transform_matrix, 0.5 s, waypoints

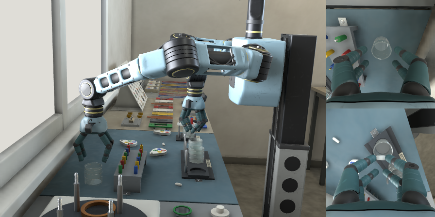R 259 -5 916, 0 -1 -100, -88 47 -1, 18, tips 18 -17 131, 19 17 131, -19 12 130, -19 -12 130. L 562 318 894, 0 0 -100, 100 8 0, 57, tips 19 37 131, 19 -36 131, -19 -36 131, -19 37 131. Base. Camera 227 1422 1313, 10 -97 -22, -99 -11 3
right matrix: -0.466 -0.885 0.004 0.259 -0.885 0.466 -0.008 -0.005 0.005 -0.007 -1.000 0.916; gripper: 0.018; thumb: 0.018 -0.017 0.131; index: 0.019 0.017 0.131; middle: -0.019 0.012 0.130; ring: -0.019 -0.012 0.130
left matrix: -0.081 0.997 -0.002 0.562 0.997 0.081 0.002 0.318 0.002 -0.001 -1.000 0.894; gripper: 0.057; thumb: 0.019 0.037 0.131; index: 0.019 -0.036 0.131; middle: -0.019 -0.036 0.131; ring: -0.019 0.037 0.131
base: 0.000 0.000 0.000

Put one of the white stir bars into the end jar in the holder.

right matrix: -0.439 -0.899 -0.001 0.252 -0.899 0.439 0.000 0.001 0.000 0.001 -1.000 0.886; gripper: 0.003; thumb: 0.019 -0.013 0.130; index: 0.019 0.011 0.130
left matrix: -0.081 0.997 -0.002 0.563 0.997 0.081 0.002 0.317 0.002 -0.001 -1.000 0.894; index: 0.019 -0.037 0.131; middle: -0.019 -0.037 0.132; ring: -0.019 0.036 0.131
base: 0.001 0.000 0.000
